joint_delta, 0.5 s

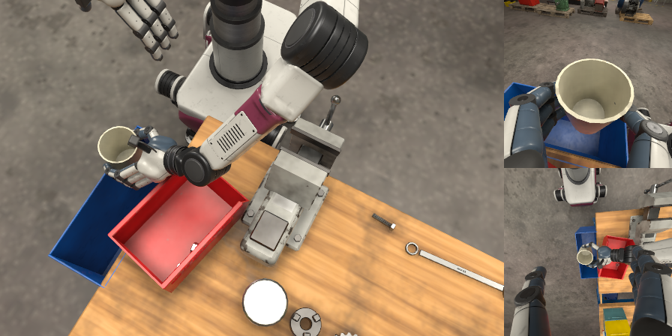R joints 153 -5 51 69 -19 -88 -41, 458 47 447, 0 0 -100, 0 100 0, 126, tips 0 -75 145, 23 74 147, 0 74 147, -23 74 147. L joints 115 20 25 92 55 -35 -49, 577 30 118, 15 -84 -52, -99 -17 -1, 74, tips 0 51 145, 23 -40 147, 0 -41 147, -23 -39 146. Torso joints 252. Camera 768 436 1053, -30 -15 -94, -47 88 1

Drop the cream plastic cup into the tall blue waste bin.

L511500498505498498508512t500507500i500491500m500492500r500491500
